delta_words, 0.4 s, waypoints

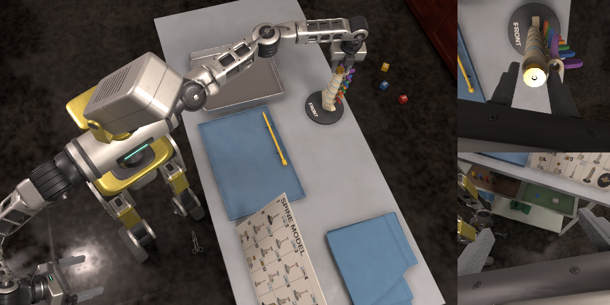R -365 1160 175, 72 60 34, 60 -32 -73, 110. L 411 1209 896, 0 100 0, 100 0 2, 37. Base. Camera 1477, 1 91 42, 100 -1 0

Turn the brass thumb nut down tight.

R right 0 L right 0 ccw 52 B500500500
